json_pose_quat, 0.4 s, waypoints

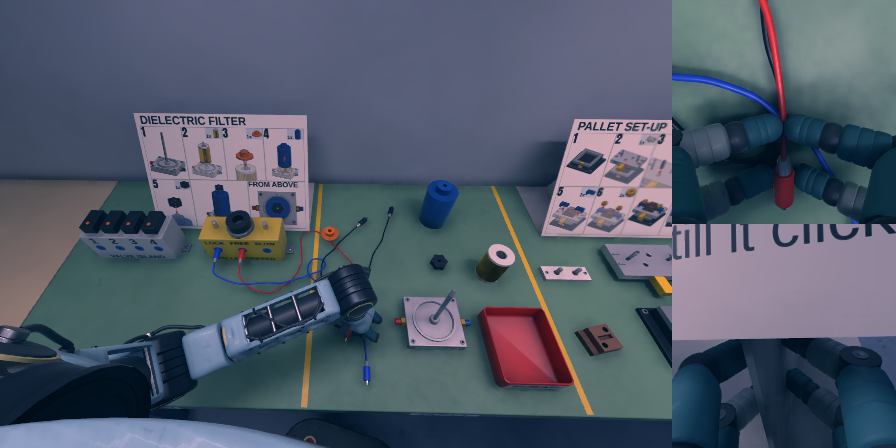R 103 -748 308, 7 -100 -2, -85 -5 -52, 0, tips 18 -9 130, 19 4 131, -19 7 130, -19 -6 131. L 365 50 -5, 12 -2 -99, -11 -99 0, 0, tips 19 8 109, 19 -9 109, -19 -14 108, -19 14 108. Base. Camera 123 18 664, 59 17 -79, 28 -96 0
{"right": {"position": [0.103, -0.748, 0.308], "rotation": [0.322, 0.370, -0.610, 0.622], "gripper": 0.000, "thumb": [0.018, -0.009, 0.130], "index": [0.019, 0.004, 0.131], "middle": [-0.019, 0.007, 0.130], "ring": [-0.019, -0.006, 0.131]}, "left": {"position": [0.365, 0.050, -0.005], "rotation": [0.005, 0.996, -0.057, 0.062], "gripper": 0.000, "thumb": [0.019, 0.008, 0.109], "index": [0.019, -0.009, 0.109], "middle": [-0.019, -0.014, 0.108], "ring": [-0.019, 0.014, 0.108]}, "base": [0.000, 0.000, 0.000]}

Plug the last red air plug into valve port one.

{"right": {"position": [0.104, -0.748, 0.309], "rotation": [0.320, 0.367, -0.610, 0.625], "thumb": [0.019, 0.014, 0.117], "index": [0.019, -0.020, 0.116], "middle": [-0.019, -0.027, 0.104], "ring": [-0.019, 0.023, 0.111]}, "left": {"position": [0.365, 0.050, -0.007], "rotation": [0.005, 0.996, -0.056, 0.063], "thumb": [0.019, 0.003, 0.107], "index": [0.019, -0.002, 0.106], "middle": [-0.019, -0.008, 0.106], "ring": [-0.019, 0.008, 0.106]}}
